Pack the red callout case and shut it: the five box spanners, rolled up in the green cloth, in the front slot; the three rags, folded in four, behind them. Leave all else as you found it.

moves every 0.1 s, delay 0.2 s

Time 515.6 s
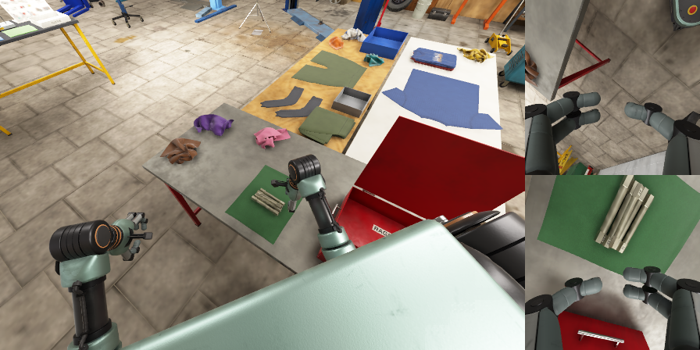C555 R524668339495599513509487599023t500479629i512520631m488520631e553632259 L401653300487593535497535406027t500523630i512478631m488478631e424631210 E480554

B515536432
R500499499 B517538426
B517540422
B517541421
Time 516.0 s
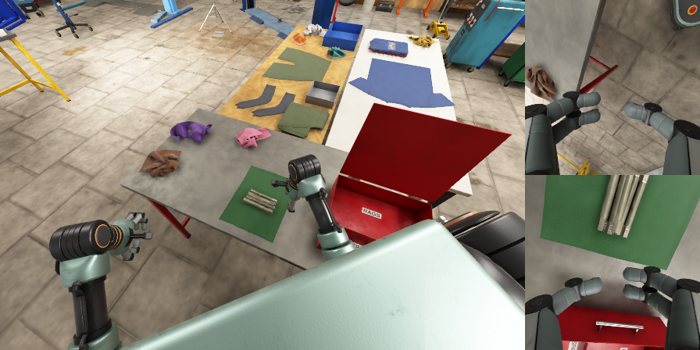C555 R524668339495599513509487599023t500479629i512520631m488520631e553632259 L401652300488593535497535406027t500523630i512478631m488478631e423631212 E480554

B518542420
L501499499 B519542419
B517540421
B516539423
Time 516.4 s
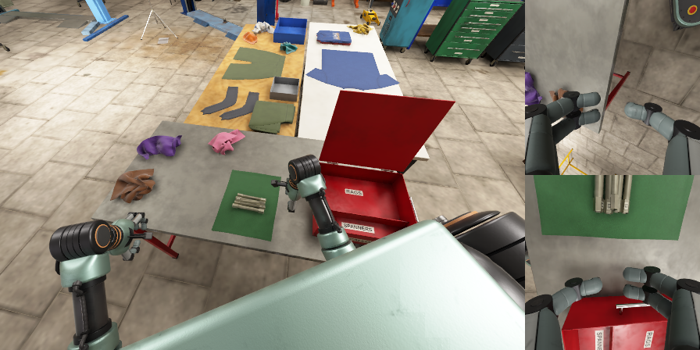C555 R524668339495599513509487599023t500479629i512520631m488520631e553632259 L402653300488593535497535406027t500523630i512478631m488478631e423631212 E480554

B516538427
B516537431
B514534436
B512530442
